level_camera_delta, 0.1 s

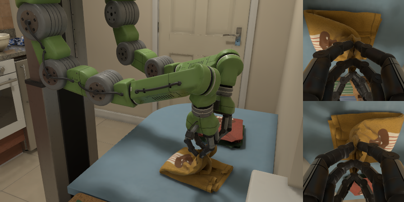R 160 455 748, 11 97 22, -84 -3 55, 1, tips 18 -3 147, 18 14 147, -18 5 147, -18 -5 147. L 209 453 822, -16 97 -19, 84 3 -55, 0, tips 18 8 147, 18 -8 148, -18 -6 147, -18 4 148. Base. Camera 574, 0 36 93, 100 0 0

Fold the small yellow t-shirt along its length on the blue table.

R513520491501500501499t501528481i500460475m500462472r500538472 L513521491501500501500t501471481i500542470m500538472r500460470 B500500500
